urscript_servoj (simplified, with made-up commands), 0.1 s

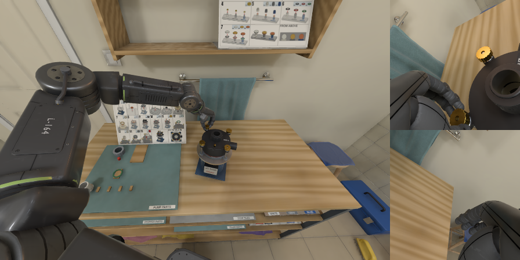R joints 28 105 -4 120 96 -71 29, 419 -384 383, 0 0 -100, 100 0 0, 81, tips 13 -10 103, 18 89 104, 3 90 105, -11 90 102, -24 88 86. L joints 113 38 -120 97 88 -41 31, 584 115 227, -2 2 -100, -85 53 3, 16, tips 14 -26 104, 19 -54 105, 5 -55 105, -8 -34 49, -18 -33 44. Torso joints 719. Base. Head 18 42. Camera 133 25 616, 71 23 -67, 31 -95 0
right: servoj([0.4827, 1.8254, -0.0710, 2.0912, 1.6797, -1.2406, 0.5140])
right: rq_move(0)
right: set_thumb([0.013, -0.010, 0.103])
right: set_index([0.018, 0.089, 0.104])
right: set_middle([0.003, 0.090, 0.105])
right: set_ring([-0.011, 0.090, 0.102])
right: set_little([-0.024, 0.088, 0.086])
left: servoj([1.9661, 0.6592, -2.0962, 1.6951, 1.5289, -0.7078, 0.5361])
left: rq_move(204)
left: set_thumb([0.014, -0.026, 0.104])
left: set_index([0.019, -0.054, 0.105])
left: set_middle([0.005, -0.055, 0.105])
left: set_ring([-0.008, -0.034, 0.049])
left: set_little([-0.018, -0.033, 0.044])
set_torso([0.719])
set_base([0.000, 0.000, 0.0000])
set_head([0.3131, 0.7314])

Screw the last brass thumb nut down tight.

right: servoj([0.4811, 1.8261, -0.0693, 2.0913, 1.6795, -1.2411, 0.5143])
left: servoj([1.7451, 0.6892, -1.8197, 1.4611, 2.0298, -0.8719, -0.5366])
left: rq_move(251)
left: set_thumb([0.013, -0.047, 0.095])
left: set_index([0.018, -0.044, 0.102])
left: set_middle([0.005, -0.042, 0.100])
left: set_ring([-0.008, -0.034, 0.048])
set_base([0.000, 0.000, 0.0001])
